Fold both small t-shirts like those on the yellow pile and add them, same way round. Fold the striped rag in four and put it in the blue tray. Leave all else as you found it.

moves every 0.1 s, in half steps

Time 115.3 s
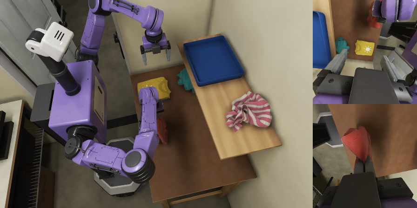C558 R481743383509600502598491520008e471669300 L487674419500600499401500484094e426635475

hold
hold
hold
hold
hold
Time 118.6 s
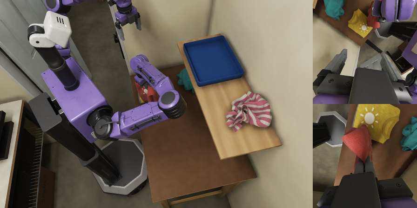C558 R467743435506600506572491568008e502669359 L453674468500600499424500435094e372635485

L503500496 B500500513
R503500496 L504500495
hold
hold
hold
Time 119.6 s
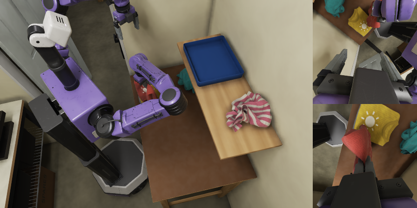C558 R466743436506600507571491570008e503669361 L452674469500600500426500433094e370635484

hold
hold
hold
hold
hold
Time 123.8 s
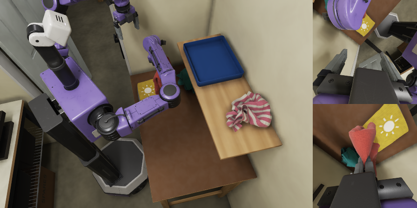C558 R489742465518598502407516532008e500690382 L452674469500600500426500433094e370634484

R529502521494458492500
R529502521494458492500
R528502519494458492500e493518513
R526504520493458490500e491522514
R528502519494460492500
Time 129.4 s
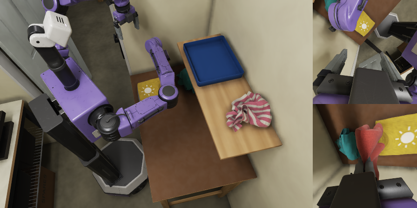C558 R496749471531595506407531481008e498698386 L452674469500600500426500433094e370635484

R474528494502500487500
R474528494502500487500
R470524495504500486500
R470524495502500487500
R469524494503500485500
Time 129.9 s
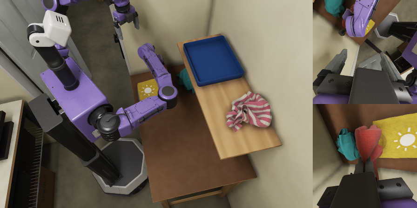C558 R490755470540591508411541482008e497700387 L452674469500600500426500433094e370635484

R471524493503500485500
R471524493503500485500
R472524494503500485500
R472524494503500485500e487512518
R469524494503500485500
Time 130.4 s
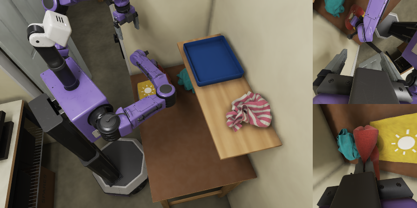C558 R484761469551586511416552483008e495701389 L452674469500600500426500433094e370635484

R469524494503500485500
R471522493502500483500
R470522495502498483500
R469522494503500485500
R469524494503500485500e480512522
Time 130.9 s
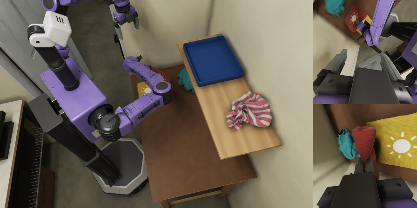C558 R478765468560579513422561484008e492702394 L452674469500600500426500433094e370635484

R471524493503500485500e481514519
R472526494503500485500
R474524494503500485500
R475526495503500485500
R474526494501500486500
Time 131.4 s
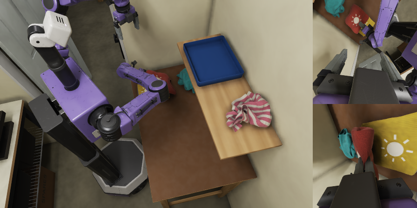C558 R472771466569571514430570486008e487705399 L452674469500600500426500433094e370635484

R474528494501500486500
R474528494503500485500e469518523
R472528494503500485500e468522521
R474528494503500485500e469524519
R474528494503500485500
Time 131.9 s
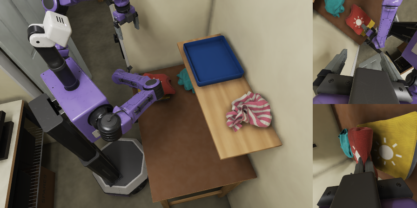C558 R466777465576563515439578487008e480709404 L452674469500600500426500433094e370635484

R475526495504500486500
R475526495504500486500
R474528494502500487500
R474528494501498486500
R475528495501498486500
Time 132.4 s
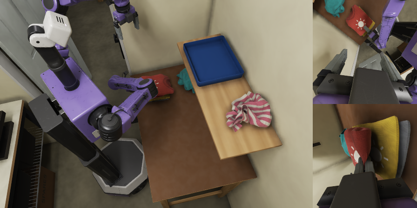C558 R459784463583553517449585489008e471713408 L452674469500600500426500433094e370635484

R475528495503500485500e460530510
R475528495504500486500
R478524496503500489500
R483518498502500490500e475528500
hold
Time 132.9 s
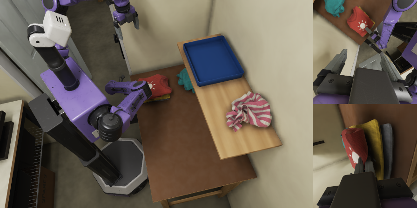C558 R455790463588544518457590491008e463719410 L451674469500600500426500433094e370635484

R496504497
hold
hold
hold
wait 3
R500500500500500500516
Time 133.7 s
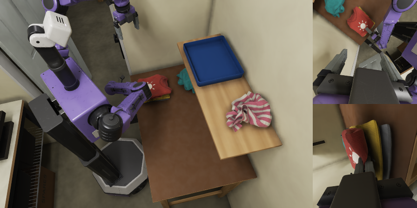C558 R455790463588544518457590491008e462721410 L452674469500600500426500433094e370635484

R497498499499500503500
R495496498498500505500
R486500496498500510500
R480498497497500511500
R472498494498498513500
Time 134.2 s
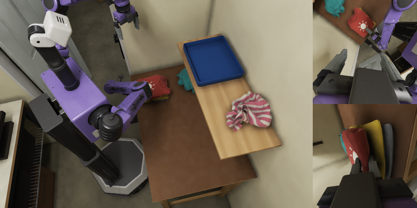C558 R452789462586548518453588490023e463719410 L452674469500600500426500433094e370635484

R469498494498500513500
R468496492498500513500e502500499
R471494493498500513500e502502499
R472494494498500513500
R475494495498500513500
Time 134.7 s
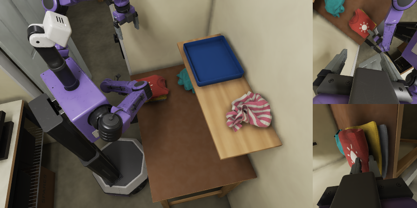C558 R446788461581556517445583488024e464719410 L452674469500600500426500433094e370635484

R473492496498500513500
R475492495497500511500
R482494496498500508500
hold
hold
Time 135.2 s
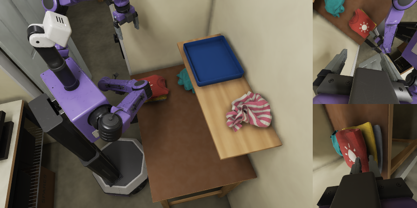C558 R442787460577562516439578487024e464718410 L451674469500600500426500433094e370635484

R500500500
hold
R497498499
R487492498499500507500
R479484495498500517506
R478474496499504528500e528492489
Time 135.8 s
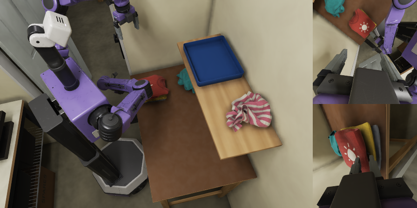C558 R439785460573567515435574486030e465717410 L451674469500600500426500433094e370635484

R486464496501510536512e542490482
R496458497505514538500e552492474
R504456500505516538506e555490471
R508464502507522535500e546496471
R510474502509528529506
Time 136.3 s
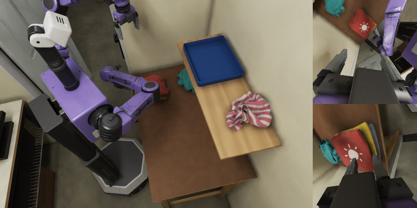C558 R439777459554583511417555496043e475715405 L452674469500600500426500433094e370635484

R510486502509532525500
R510490502510534522505
R511492503511536521500
R513494502511536521505e523506479
R513494502511536521500e521508480
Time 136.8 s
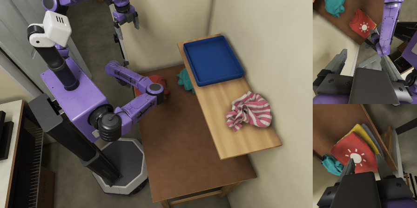C558 R441774460539592505411536526059e481714401 L451674469500600500426500433094e370635484

R513494502510536522506e522508477
R511492503511536521500e519504481
R509490504511536521505e520504478
R509492504511538521500e520506478
R511492503509538520504e518506479
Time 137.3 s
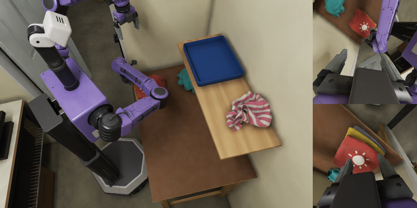C558 R443772461524597504418518554075e485716396 L451674469500600500426500433094e370635484

R510498502507538517500e512506484
R507502501504540516505
R505506502502542512500
R504506503502542512504
R504504503502540512500e505504493
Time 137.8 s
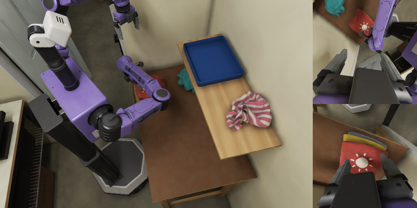C558 R445773461514599501437508577083e488716394 L452674469500600500426500433094e370635484

R504504500502540512504
R504504500502542512500
R505506502502542512505e506504490
R505504502502542512500
R504504503501540511500
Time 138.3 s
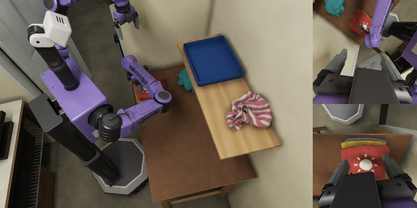C558 R446774461504600500465502594092e489717391 L452674469500600500426500433094e370635484

R504502503502534508500e506504490
R503504501501526506500
R502502499500516504500
hold
R500500500
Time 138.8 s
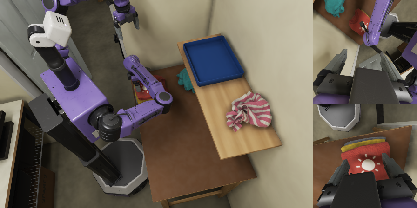C558 R447774462500600500480500598092e490717390 L452674469500600500426500433094e370635484

hold
hold
R500524500
R500548500503498501500e491532491
R500568500e487542489
R502564499e487540489
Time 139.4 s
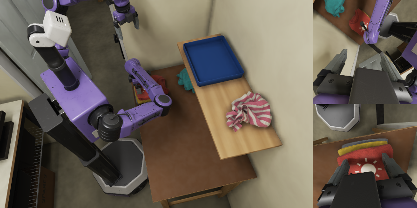C558 R447783462500600501479499598092e489722389 L452674469500600500426500433094e370635484

R502544499
R500522500
R500506500500500500500
R500500500
hold
R500500500
